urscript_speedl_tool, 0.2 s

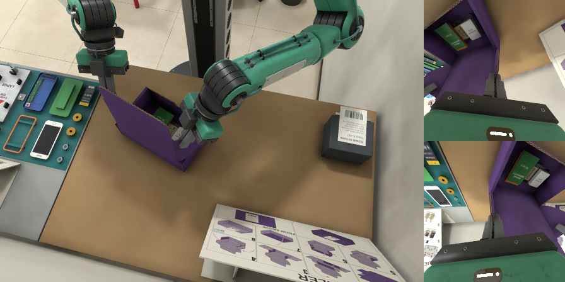R -278 692 409, -4 84 -55, 100 3 -4, 2. L -79 690 281, -48 84 -25, 41 -3 -91, 2. Base. Camera 876, -1 93 38, 100 2 0

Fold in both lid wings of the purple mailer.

speedl(in_tool([0.015, 0.040, 0.000, 0.62, -0.17, 0.97]), a=5) # right
rq_move(253) # right
speedl(in_tool([0.018, -0.043, -0.004, -0.61, -0.19, -0.92]), a=5) # left
rq_move(254) # left
set_base([0.000, 0.000, 0.00])
